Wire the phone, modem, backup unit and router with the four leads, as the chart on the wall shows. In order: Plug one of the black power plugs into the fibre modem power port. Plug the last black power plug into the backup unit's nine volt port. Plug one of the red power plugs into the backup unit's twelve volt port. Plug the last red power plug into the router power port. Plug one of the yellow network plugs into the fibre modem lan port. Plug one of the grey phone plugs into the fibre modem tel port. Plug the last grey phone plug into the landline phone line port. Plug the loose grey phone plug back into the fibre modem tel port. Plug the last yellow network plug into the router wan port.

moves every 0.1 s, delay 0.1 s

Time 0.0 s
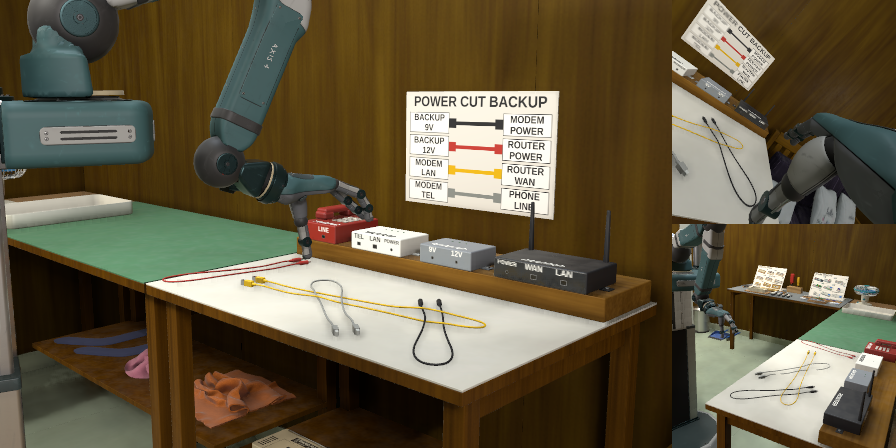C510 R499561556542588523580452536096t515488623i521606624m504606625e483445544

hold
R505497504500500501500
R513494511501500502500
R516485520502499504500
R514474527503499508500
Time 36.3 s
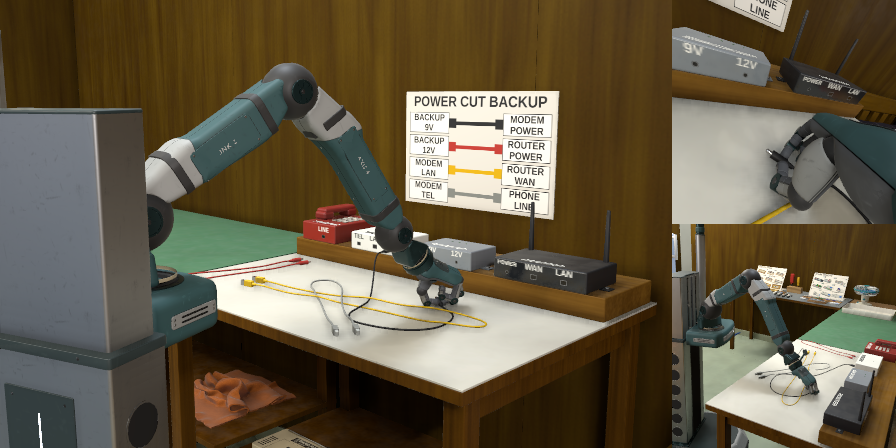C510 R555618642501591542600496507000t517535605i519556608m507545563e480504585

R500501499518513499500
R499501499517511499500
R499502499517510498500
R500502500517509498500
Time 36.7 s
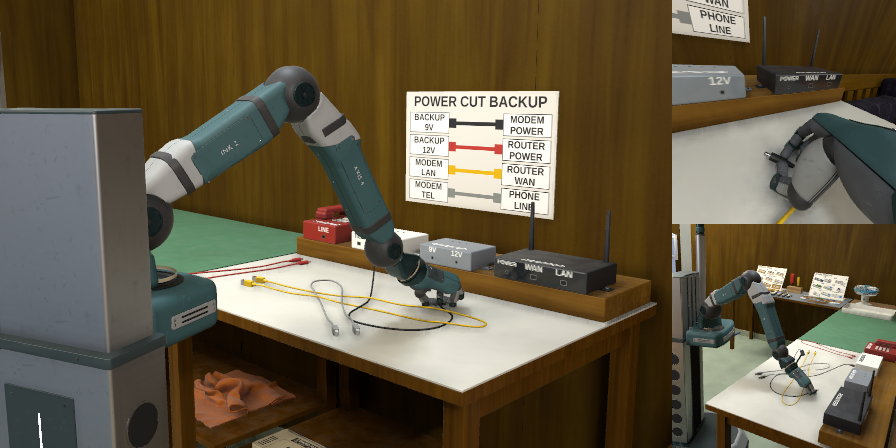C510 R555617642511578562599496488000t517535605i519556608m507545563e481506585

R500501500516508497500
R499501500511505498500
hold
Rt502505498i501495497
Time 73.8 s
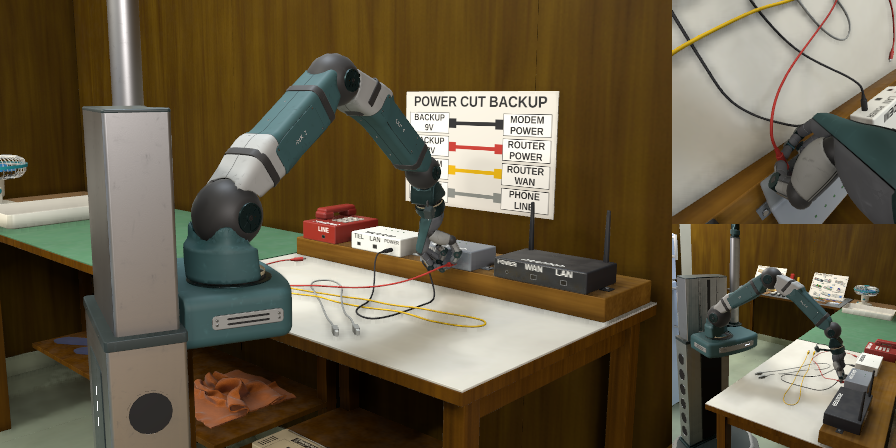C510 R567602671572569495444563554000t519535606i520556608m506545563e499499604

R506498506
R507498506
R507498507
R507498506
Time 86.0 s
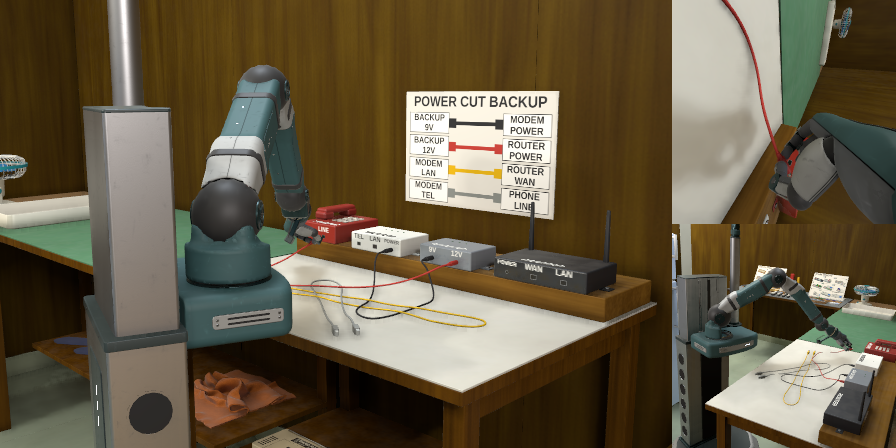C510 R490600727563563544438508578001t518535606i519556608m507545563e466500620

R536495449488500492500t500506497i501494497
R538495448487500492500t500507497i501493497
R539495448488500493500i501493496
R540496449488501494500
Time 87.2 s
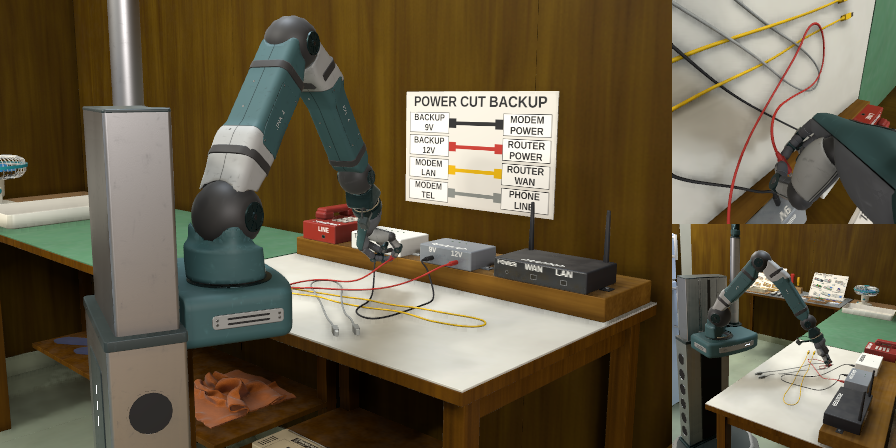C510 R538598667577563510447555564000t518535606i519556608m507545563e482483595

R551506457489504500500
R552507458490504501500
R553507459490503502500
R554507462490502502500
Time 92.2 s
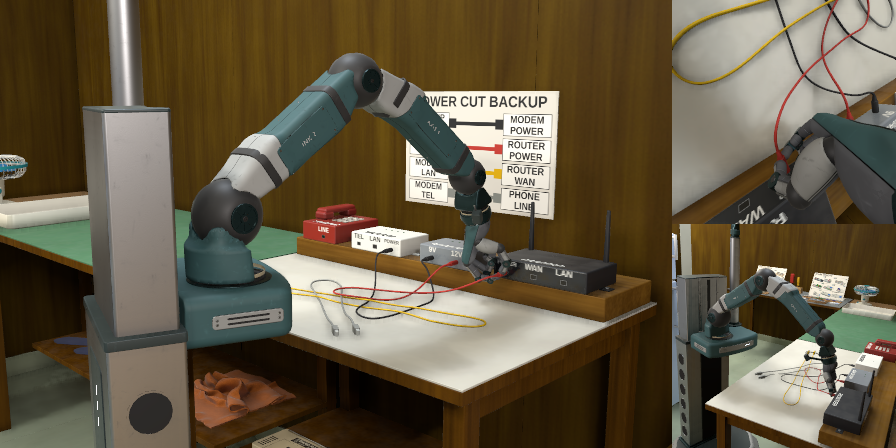C510 R589602645574566489446569549000t520535606i519556608m507545563e508500594

R505498505
R506498506
R506499506
R506499506
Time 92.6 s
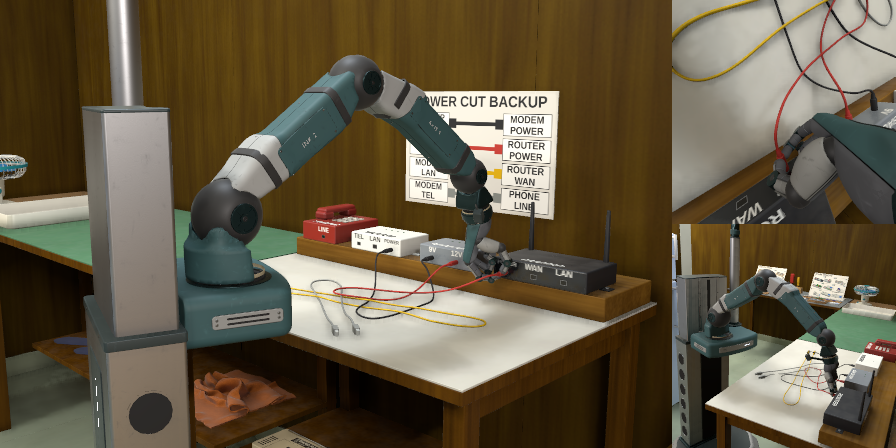C510 R590602646574566489446568549000t521536606i519556608m507545562e509501595

hold
R505498504
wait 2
R505498502
R504497501
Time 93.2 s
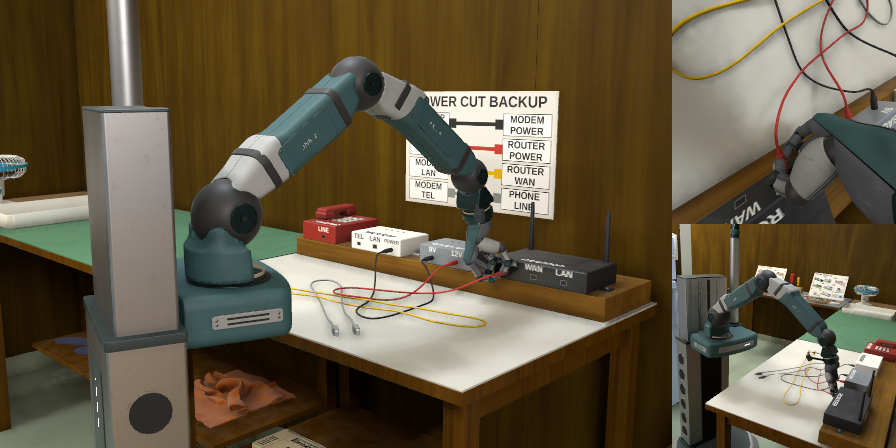C510 R590602647574566489446568549000t522536606i519556608m507545562e509501595

Rt497515491i503484490
R505498502
R506498504i503484489
R507498505
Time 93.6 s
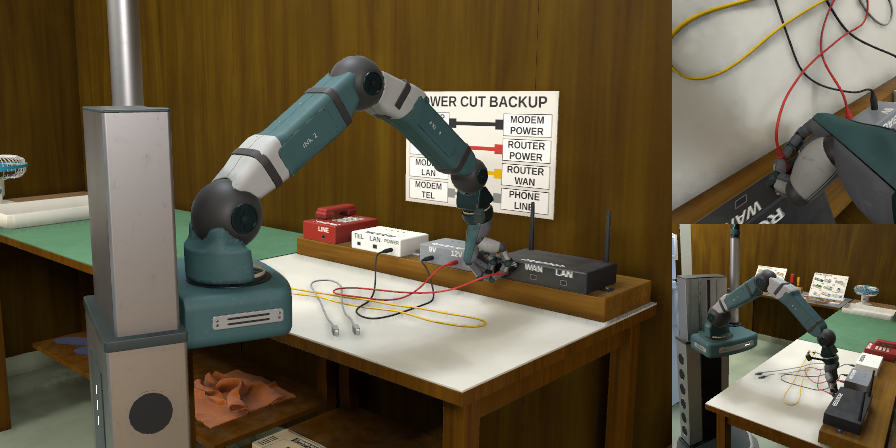C510 R590602647574566489446569549000t521536606i518556608m507545562e509501595

R505498504
R504497504
hold
hold
hold
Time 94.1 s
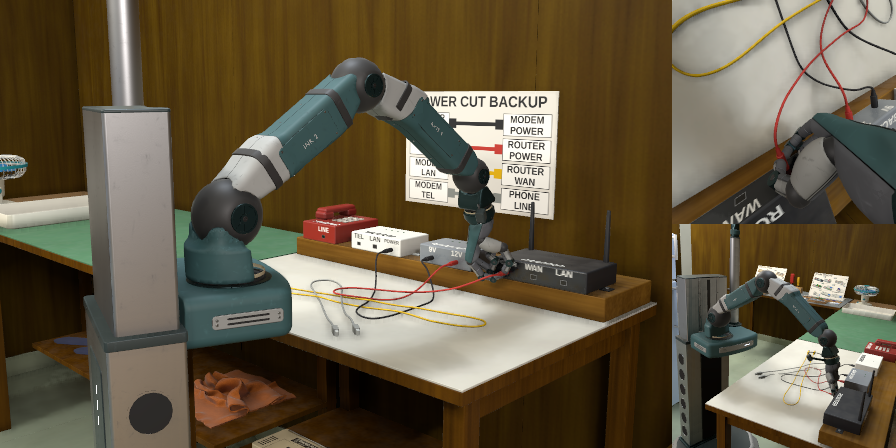C510 R591602647574566489446568549000t521536606i519556608m507545562e510501595

R502499501
R500500499t498511494i503487492
Rt499504498i501495498
Rt500499500i500501500
R500500500t501497500i500503500
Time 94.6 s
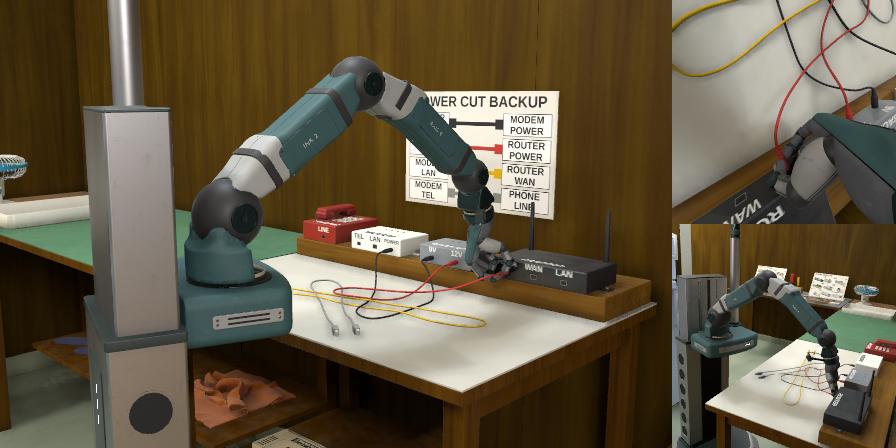C510 R591602647574566490446569549000t520536606i518556609m507545562e509501595

Rt501495502i500505500
Rt499491502i499510499m500499505
Rt497492501i499507499m500499506
Rt497498499m500500506
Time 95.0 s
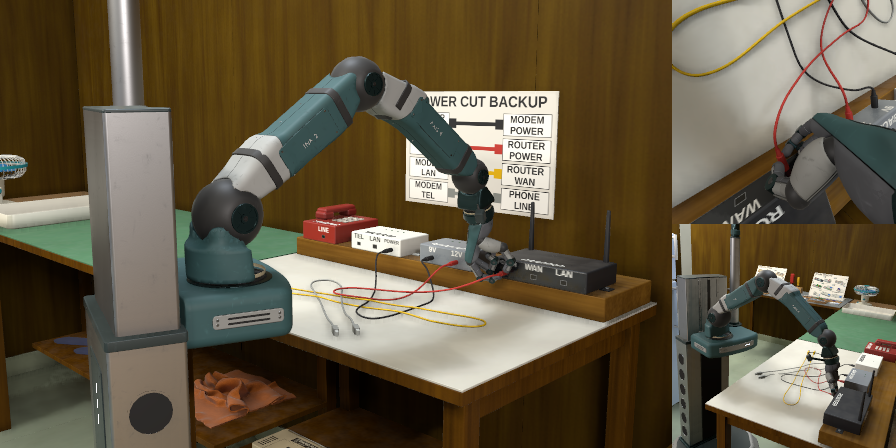C510 R591602647574566490446569549011t520529608i518564608m507544565e509501595

R499499500m500500506
R492493501500499500500m499500505
R484485502500498500500m499499504
R476476499500498500500
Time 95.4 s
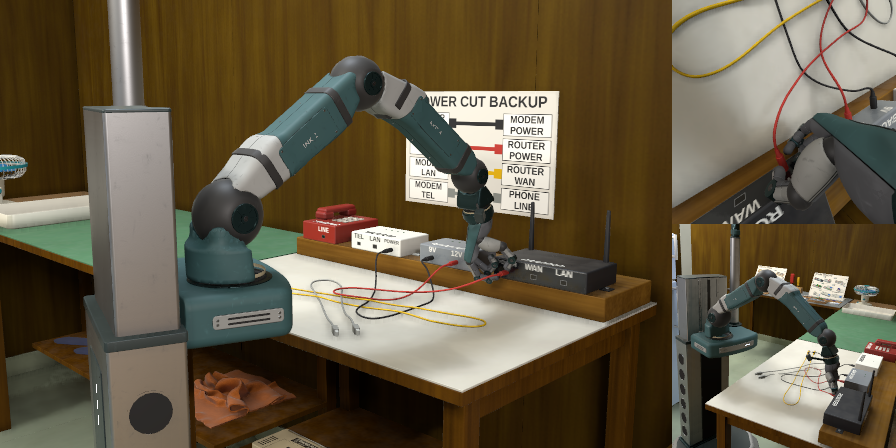C510 R589600647575566490446569549012t518528607i517566608m506544572e507498594

R473471494500498500500
R473471491500498500500i500499500m500500501
R476475491
R482481493499499501500
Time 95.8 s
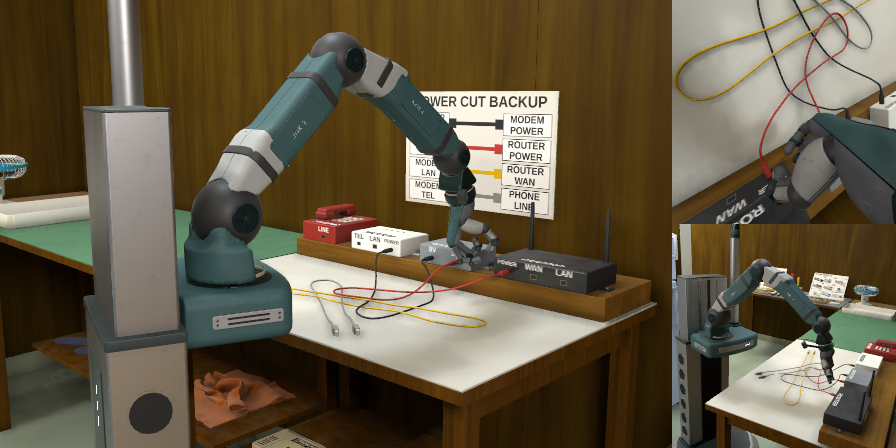C510 R578589645575566493445569547011t518528607i517566608m506543574e497487589

R488487495
R495493497
R499498498500500500500
hold
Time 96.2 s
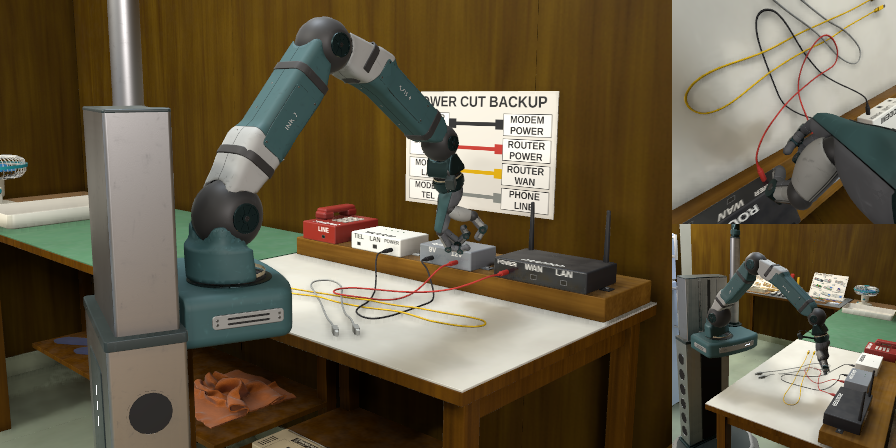C510 R574584643575566493444569546011t518529607i518566608m506543574e494484586

R500500500
hold
Rt500497504i499504506
Rt500487513i497516515
Rt500473517i497530516
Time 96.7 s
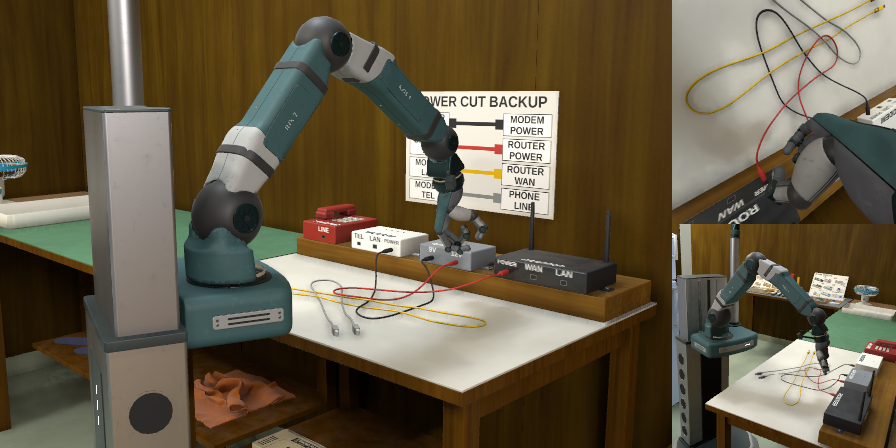C510 R574584643575566493444569546018t518524612i516572616m506543574e494484587

Rt499466512i499533508
Rt499472504
Rt498485499i501510499
hold
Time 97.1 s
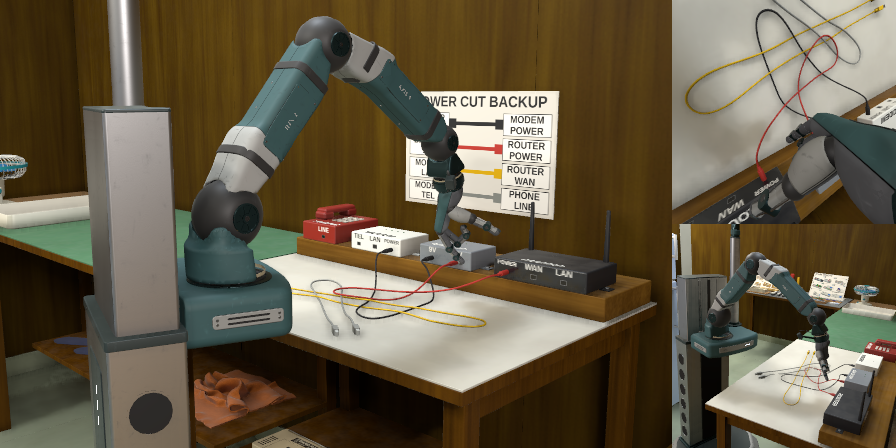C510 R574584643575566493444569546070t517489624i515605624m506543574e494484587

hold
R488500504503505501500t499506501i500495502
R474500510506511502500t499511501i500487501
R461499515510515503500t499514501
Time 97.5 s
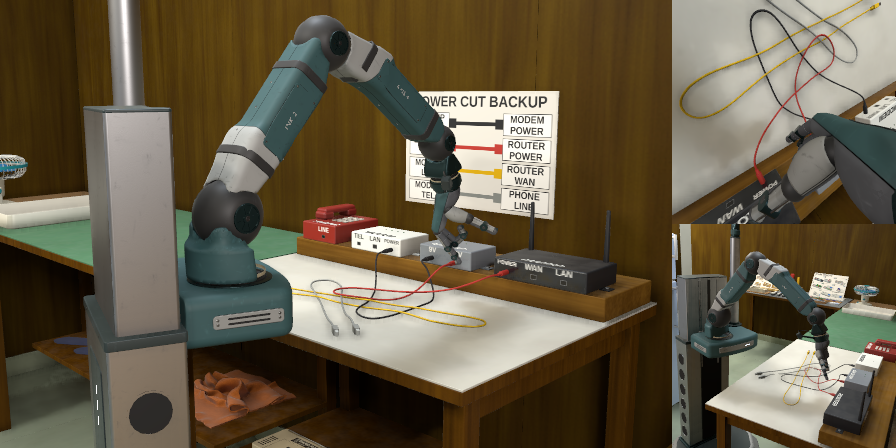C510 R569584645573567490447566553062t515494624i515599626m506543574e492483586

R453500518512519504500t500512500i500489500
R445500521514521506500t500511500i500489500
R441500523516522507500t500512500i500488500
R439499524516522509500t500512500i500489500
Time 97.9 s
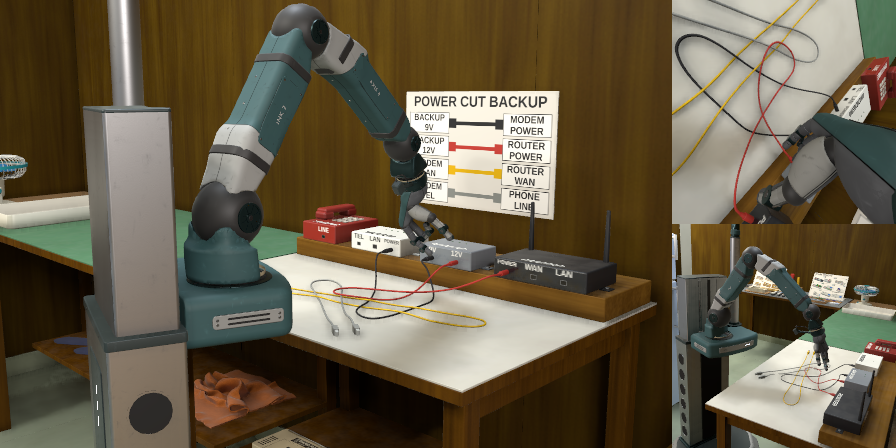C510 R548585652564575484462549578039t515509625i515583626m506543574e482478585

R439500523516521511500t500511500i500489500
R438501524516521512500t500509500i500488500
R438501523516520513500t500509500i500492500
R438502523515518514500t500509500i500494500
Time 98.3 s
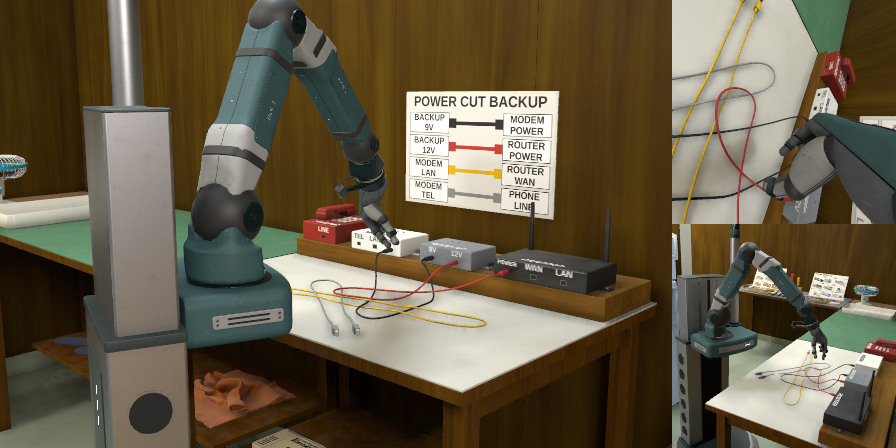C510 R523585661547587486482525595020t515521625i515570626m506543574e473474583

R438503523515517515500t500502499i500495499
R438504523514516516500t501511497i502484496m500500498
R438505522514515517500t500505499i500494499m500501500
R438506522513514518500t501515496i501488496m500500498
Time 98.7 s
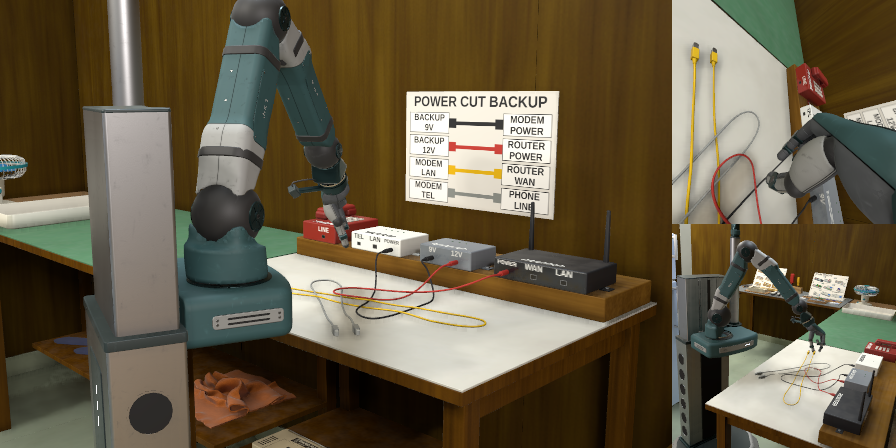C510 R498587670524597496502503600005t516531623i517558623m506543573e467473583

R438506522512513518500t500497502i499508502m500500501
R438507521511512519500i499508502
R438509521511512521500t499492502
R439512520510514523500
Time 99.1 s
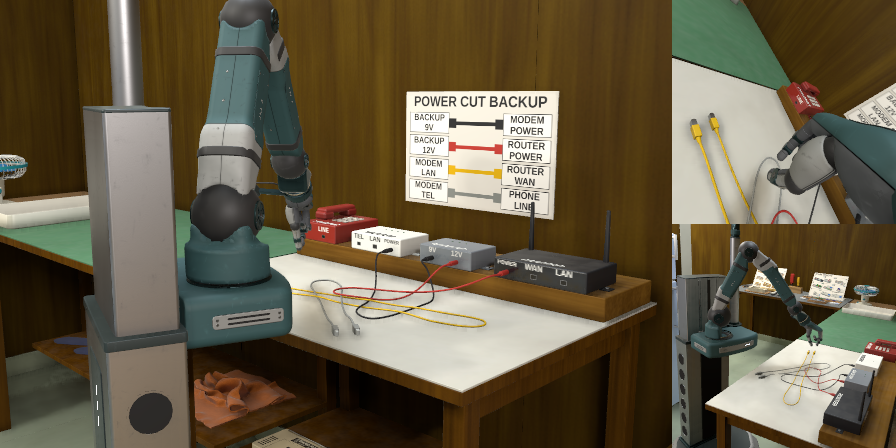C510 R473590679498599510522491597010t515529624i515564625m506543574e462475587

R443514519510514524500
R458517514508513521500
R473519509507512518500
R487517504505510514500
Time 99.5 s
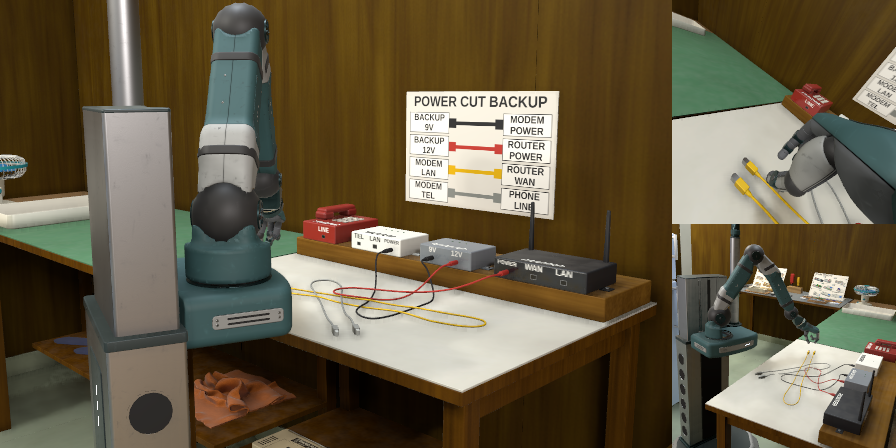C510 R455596686472593524543490590011t515528624i515565625m506543574e458479596

R495513501503508509500
R499507499501504505500
hold
hold
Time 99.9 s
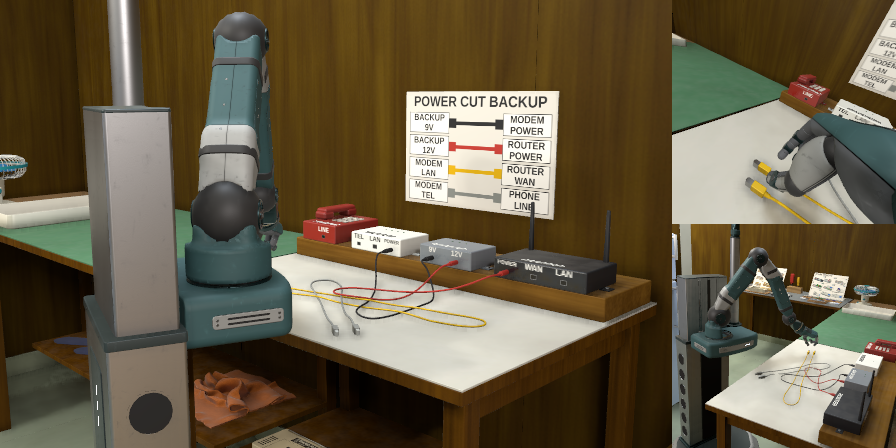C510 R453600686466590529550492586011t515528624i515565625m506543574e458481599

hold
R498505498502498498500
R494510496504496496500
R492516494504494495500
R491520494504494495500
